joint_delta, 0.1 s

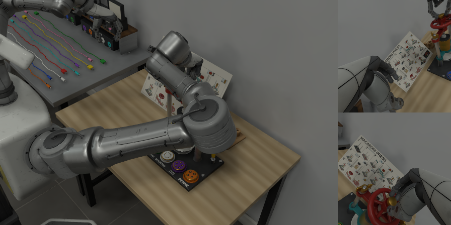R joints 104 74 -86 129 74 -66 74, 604 -168 1114, 2 0 -100, 98 19 2, 20, tips 15 29 134, 25 66 135, 6 65 136, -11 47 60. L joints 78 81 -47 134 85 -76 53, 547 217 1142, 0 0 -100, -92 39 0, 46, tips 13 -19 134, 26 -82 135, 7 -82 135, -11 -43 71. Torso joints 663. Base. Camera -134 -847 1869, 52 53 -67, 73 -68 2

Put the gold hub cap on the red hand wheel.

R511497508486520494487506t499496500i500506500m500506499r500500502 Lt500500499i500500500m500500500r500499500 B500500500
